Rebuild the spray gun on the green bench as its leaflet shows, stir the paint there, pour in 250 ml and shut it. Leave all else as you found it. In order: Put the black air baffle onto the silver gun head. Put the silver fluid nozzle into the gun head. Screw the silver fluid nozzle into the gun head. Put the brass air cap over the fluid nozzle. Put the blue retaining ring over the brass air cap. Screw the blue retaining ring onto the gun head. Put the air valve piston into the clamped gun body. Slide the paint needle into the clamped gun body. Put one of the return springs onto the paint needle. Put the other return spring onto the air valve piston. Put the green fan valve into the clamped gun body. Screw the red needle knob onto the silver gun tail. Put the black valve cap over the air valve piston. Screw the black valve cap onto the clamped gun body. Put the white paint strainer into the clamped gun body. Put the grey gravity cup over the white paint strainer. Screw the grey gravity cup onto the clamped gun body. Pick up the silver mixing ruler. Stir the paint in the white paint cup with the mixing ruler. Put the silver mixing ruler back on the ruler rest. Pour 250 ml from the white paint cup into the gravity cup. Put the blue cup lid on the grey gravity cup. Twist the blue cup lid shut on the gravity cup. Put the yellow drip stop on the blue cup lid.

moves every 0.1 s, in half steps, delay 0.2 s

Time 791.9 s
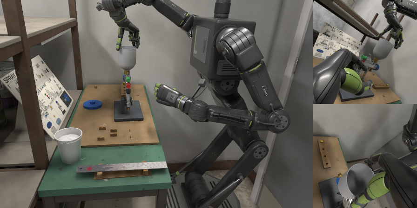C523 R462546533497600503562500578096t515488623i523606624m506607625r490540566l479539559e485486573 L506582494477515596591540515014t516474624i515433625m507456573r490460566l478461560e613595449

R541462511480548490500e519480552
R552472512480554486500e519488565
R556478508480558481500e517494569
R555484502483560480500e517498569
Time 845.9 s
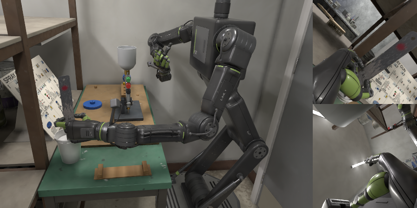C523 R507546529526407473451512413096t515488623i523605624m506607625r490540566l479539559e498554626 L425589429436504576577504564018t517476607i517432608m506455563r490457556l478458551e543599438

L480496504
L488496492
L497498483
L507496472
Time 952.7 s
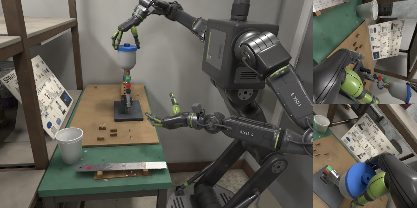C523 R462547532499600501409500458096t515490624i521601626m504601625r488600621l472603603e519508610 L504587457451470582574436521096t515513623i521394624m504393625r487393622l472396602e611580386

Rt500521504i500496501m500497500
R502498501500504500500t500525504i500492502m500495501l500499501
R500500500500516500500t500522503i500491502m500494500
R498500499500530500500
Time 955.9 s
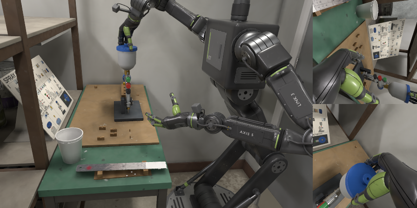C523 R461547532500600499445501583091t515494625i522599626m504600625r487597622l472604603e501494583 L504587457452470582574436521096t515513623i521394624m504393625r487393622l472396602e611580386

hold
hold
hold
hold
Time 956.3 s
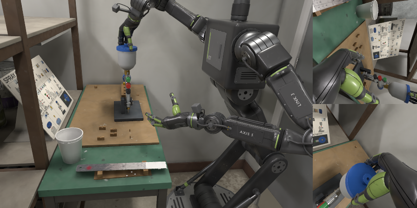C523 R461547532500600499445501583091t515494625i522599626m504600625r487597622l472604603e501494583 L504587457452470582574436520096t515513623i521394624m504393625r487393622l472396602e611580386

Ri497493502r501498500
hold
hold
hold
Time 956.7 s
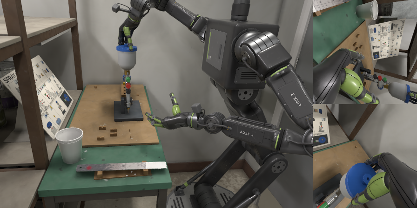C523 R461547532500600499445501583091t515494625i521600626m504601625r487597622l472604603e501494583 L504587457452470582574436521096t515513623i521394624m504393625r487393622l472396602e611580386

hold
hold
hold
hold
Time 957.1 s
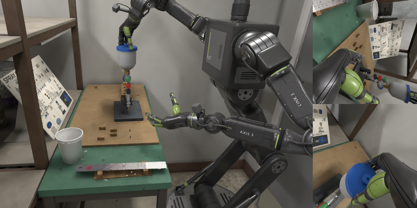C523 R461547532499600499445500583091t515494625i521600626m503600625r487597622l472604603e501494583 L504587457452470582574436521096t515513623i521394624m504393625r487393622l472396602e611580386

hold
hold
hold
Rt507519503m500493501
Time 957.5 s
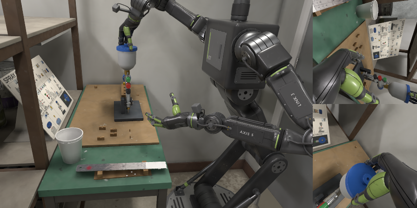C523 R461547532499600499445500583091t515494625i521600626m503600625r487597622l472604603e501494583 L504587457452470582574436521096t515513623i521394624m504393625r487393622l472396602e611580386

hold
hold
hold
hold
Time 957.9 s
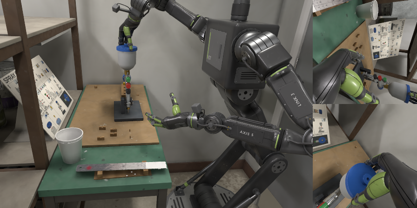C523 R461547532499600499445500583091t515494625i521600626m503600626r487597622l472604603e501494583 L504587457452470582574436521096t515513623i521394624m504393625r487393622l472396602e611580386

hold
Rt504512502i498496501m500496500r500499500
Rt501503501i499499500m500499500r500499500
Rt500499500i500501500m500502500r500502500l500502499
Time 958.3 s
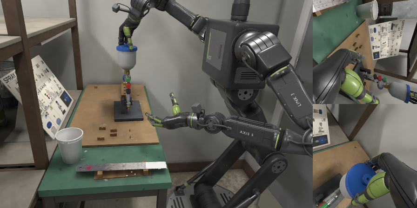C523 R461547532499600499445500583091t515494625i521600626m503600626r487597622l472604603e501494583 L504587457452470582574436521096t515513623i521394624m504393625r487393622l472396602e611580386

Rt501497499i500504498m500504500r500504500l500504497
Rt501495498i500508496m500508498r500510500l500506496
Rt501488494i500517492m500511496r500516496l501505496
Rt500490495i500519491l500504497
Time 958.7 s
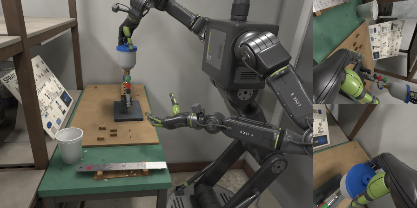C523 R460546532499600499446500584096t515491624i521600626m503604626r487600622l472606601e501494582 L504587457451470582574436521096t515513623i521394624m504393625r487393622l472396602e611580386

Ri500510495l500503498
hold
Rt501500500m501501499
R502494501t499500500i500503498
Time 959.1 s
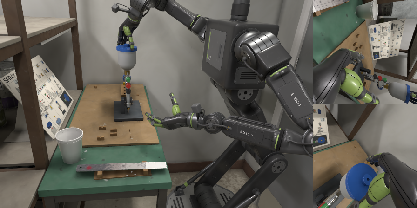C523 R460547532499600499446500584096t515480619i521613621m503613622r487614618l472609599e501494582 L504587457451470582574436521096t515513623i521394624m504393625r487393622l472396602e611580386

R502482501t499500500e511480496
R503468499e519464494
R504458500e524456492
R504458500e522462491
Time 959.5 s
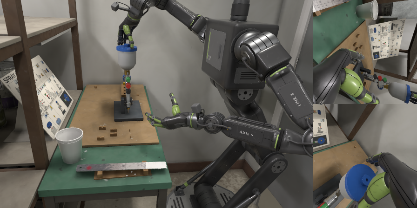C523 R460544532499600499446500584096t515481619i521611622m504614621r487614618l472611597e502493582 L504587457451470582574436521096t515513623i521394624m504393625r487393622l472396602e611580386

R502474501e513478495
R502490501
hold
hold
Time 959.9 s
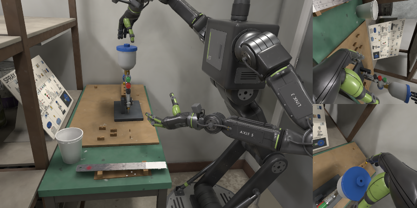C523 R461538532499600499446500584096t515481619i521611622m504614621r487614618l472611597e506485580 L504587457452470582574436520096t515513623i521394624m504393625r487393622l472396602e611580386

hold
hold
hold
Rm500498500
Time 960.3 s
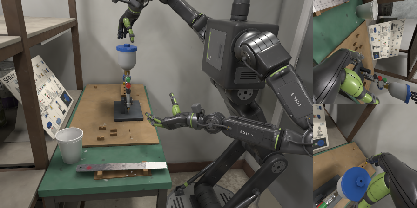C523 R461538532499600499446500584096t515481619i521611622m504614621r487614618l472611597e506485580 L504587457451470582574436521096t515513623i521394624m504393625r487393622l472396602e611580386

Rt500502501i498501499m499483502r500491502l500498501
Rt500504503i496498501m500453492r500458499l501478509
Rt500507504i495496501m501440469r502432474l505445503
Ri496497501m502453455r503441455l507434474
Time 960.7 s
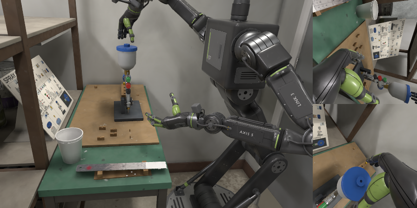C523 R461538532499600499446500584096t515481619i519610623m504602622r487608619l472609599e506485580 L504587457451470582574436521096t515513623i521394624m504393625r487393622l472396602e611580386

Rm502478464r503471453l505455455
Rl502484463
Ri500499500m501498494l500500484
Rm500499498r500501497l501500495
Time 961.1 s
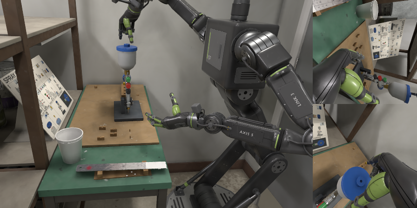C523 R461538532499600499446500584073t515487623i515606623m506545577r490540572l478539569e506485580 L504587457451470582574436520096t515513623i521394624m504393625r487393622l472396602e611580386

Rl501500497
Rr500500499
hold
hold
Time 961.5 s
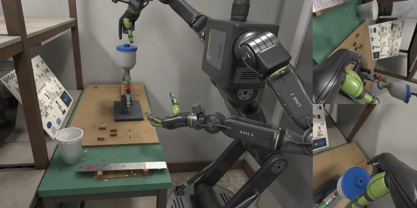C523 R461538532499600499446500584071t515488623i515605623m506543574r490540567l479539560e506485580 L504587457451470582574436521096t515513623i521394624m504393625r487393622l472396602e611580386

hold
hold
hold
hold
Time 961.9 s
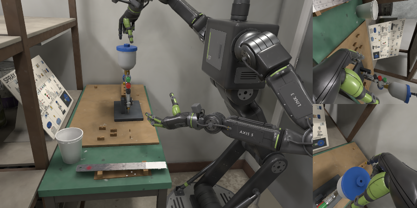C523 R461538532499600499446500584072t515488623i515605623m506543574r490540566l479539559e506485580 L504587457451470582574436521096t515513623i521394624m504393625r487393622l472396602e611580386

hold
hold
hold
hold
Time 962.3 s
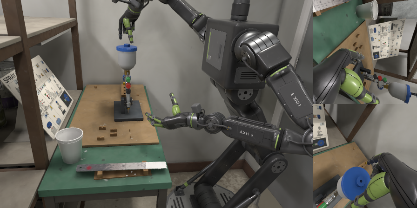C523 R461538532499600499446500584072t515488623i515605623m506543574r490540566l479539559e506485580 L504587457451470582574436521096t515513623i521394624m504393625r487393622l472396602e611580386

hold
hold
hold
hold
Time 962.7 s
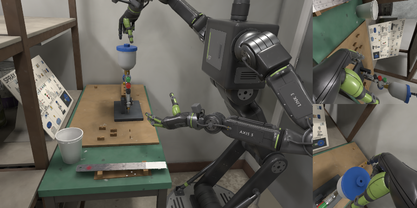C523 R461538532499600499446500584072t515488623i515605623m506543574r490540566l479539559e506485580 L504587457451470582574436521096t515513623i521394624m504393625r487393622l472396602e611580386

hold
hold
hold
hold
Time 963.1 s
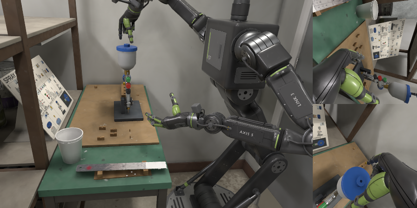C523 R461538532499600499446500584072t515488623i515605623m506543574r490540566l479539559e506485580 L504587457451470582574436521096t515513623i521394624m504393625r487393622l472396602e611580386

hold
R483494512500506500500t500509501i500484502e504492496
R462490523500510500500t500512501i500481502e506486492
R442490541500514500500t500514501i500484501e499496493
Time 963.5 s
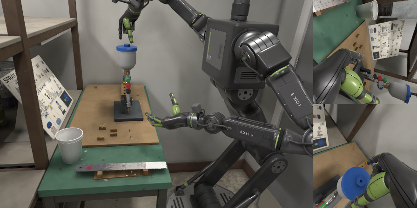C523 R460538532499600499446500584071t515488623i515605624m506543574r490540566l479539559e506485580 L504587457451470582574436521096t515513623i521394624m504393625r487393622l472396602e611580386

R428494556500520500500t500512500i500488500
R423510575500526500500t500513500i500488500
R426526591501532503500t500513500i500488500
R442546603501536503500t500512500i500489500
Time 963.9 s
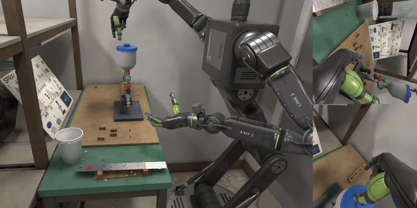C523 R449536540500600499455501589045t515503624i515584625m506543574r490540566l479539559e506485579 L504587457451470582574436521096t515513623i521394624m504393625r487393622l472396602e611580386

R459560605501538503500t500510500i500495500
R478574603499538502500t500509500i500496500
R493582599500538500500t500502499i500494499
R503586597502536501500t500502500i500498500
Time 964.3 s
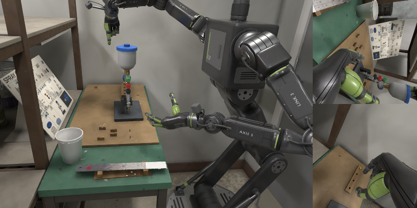C523 R435548563499600499483500599022t515520624i515571625m506543574r490540566l479539559e502493582 L504587457451470582574436521096t515513623i521394624m504393625r487393622l472396602e611580386

R509586594502536501500t501505499i501495499r500500499
R517590591502538501500t501513498i502489497m500500497r500500497l500501498
R522590587502538501500t500501500i500499500m500501500r500501500l500501500
R525592586500536500500i499506501m500500501r500500501l500500501
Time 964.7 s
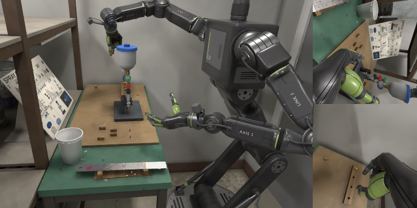C523 R435564582499600500507500600017t515523624i515568625m506543574r490540566l479539559e501503589 L504587457451470582574436521096t515513623i521394624m504393625r487393622l472396602e611580386

R528592583500536500500e505562529
R530592579502536501500e506570528
R532588576502534501500
R529574563499530502500
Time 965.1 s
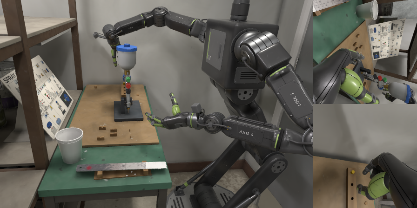C523 R440587602500600500537500593016t515525624i515569625m506543574r490540566l479539560e502515596 L504587457451470582574436521096t515513623i521394624m504393625r487393622l472396602e611580386

R524558546499524502500
R520542532502516501500
R514530521502510501500
R511514510500504500500
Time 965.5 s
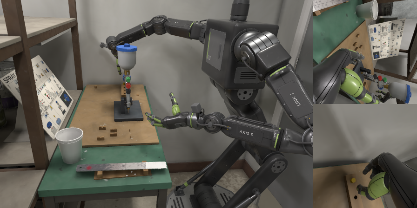C523 R446603615499600500556500583017t515524624i515569625m506543574r490540566l479539560e502526599 L504587458451470582574436521096t515513623i521394624m504393625r487393622l472396602e611580386

hold
hold
R501496498
hold
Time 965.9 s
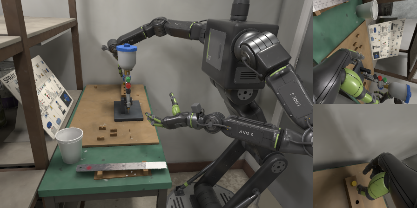C523 R447606617499600501558500582017t515524624i515569625m506543574r490540566l479539560e503528599 L504587457451470582574436521096t515513623i521394624m504393625r487393622l472396602e611580386

hold
hold
hold
hold
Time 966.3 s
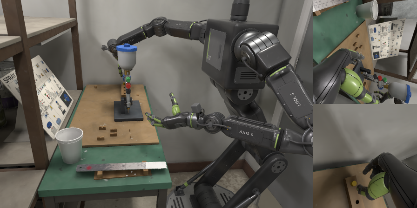C523 R447606617499600501558500582017t515524624i515569625m506543574r490540566l479539560e503528599 L504587457451470582574436521096t515513623i521394624m504393625r487393622l472396602e611580386

hold
hold
hold
hold
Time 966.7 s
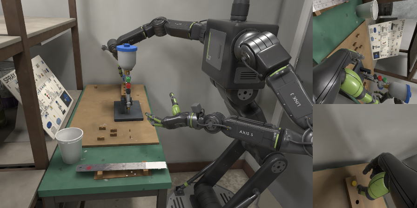C523 R447606617499600501558500582017t515524624i515569625m506543574r490540566l479539560e503528599 L504587457451470582574436521096t515513623i521394624m504393625r487393622l472396602e611580386

hold
hold
hold
hold
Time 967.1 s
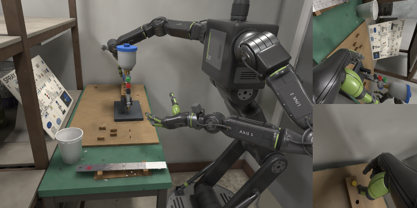C523 R447606617499600501558500582017t515524624i515569625m506543574r490540566l479539560e503528599 L504587457451470582574436521096t515513623i521394624m504393625r487393622l472396602e611580386

hold
hold
hold
hold
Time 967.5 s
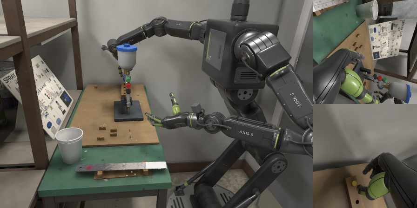C523 R447606617499600501558500582017t515524624i515569625m506543574r490540566l479539560e503528599 L504587457451470582574436521096t515513623i521394624m504393625r487393622l472396602e611580386

hold
hold
hold
hold
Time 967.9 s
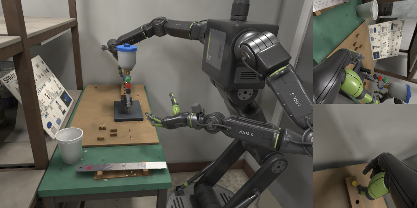C523 R447606617499600501558500582017t515524624i515569625m506543574r490540566l479539560e503528599 L504587457451470582574436521096t515513623i521394624m504393625r487393622l472396602e611580386

hold
hold
hold
hold
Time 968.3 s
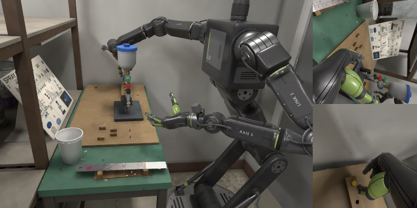C523 R447606617499600501558500582017t515524624i515569625m506543574r490540566l479539560e503528599 L504587457451470582574436521096t515513623i521394624m504393625r487393622l472396602e611580386

hold
hold
hold
hold
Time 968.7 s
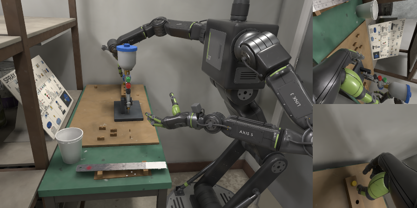C523 R447606617499600501558500582017t515524624i515569625m506543574r490540566l479539560e503528599 L504587457451470582574436521096t515513623i521394624m504393625r487393622l472396602e611580386

hold
hold
hold
hold
